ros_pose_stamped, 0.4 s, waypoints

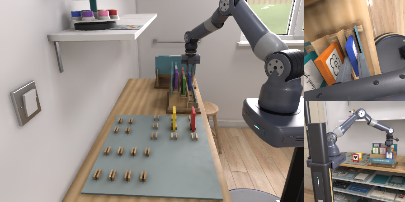R 309 -529 159, 0 1 -100, -99 13 0, 16. Base. Camera 595 812 581, -3 -91 -40, -100 5 -2
pose: {position: {x: 0.3093, y: -0.5290, z: 0.1585}, orientation: {x: -0.661, y: 0.750, z: 0.002, w: 0.004}}
gripper: {position: 0.0165}
base: {forward: 0.0000, left: 0.0000, turn_left: 0.000}

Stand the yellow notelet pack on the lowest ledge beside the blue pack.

pose: {position: {x: 0.3097, y: -0.5287, z: 0.1603}, orientation: {x: -0.661, y: 0.750, z: 0.003, w: 0.004}}
gripper: {position: 0.0264}
base: {forward: -0.0001, left: 0.0000, turn_left: 0.000}
